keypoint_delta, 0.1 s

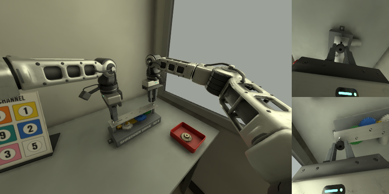R 37 274 492, 1 100 0, -78 1 -63, 25. L -140 275 340, 0 100 0, -56 0 83, 25. Base. Camera 412, 0 47 88, 100 0 0

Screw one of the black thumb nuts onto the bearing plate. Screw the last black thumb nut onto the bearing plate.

R503503496481500484519500516 L496502497514500479486500521 B500500500
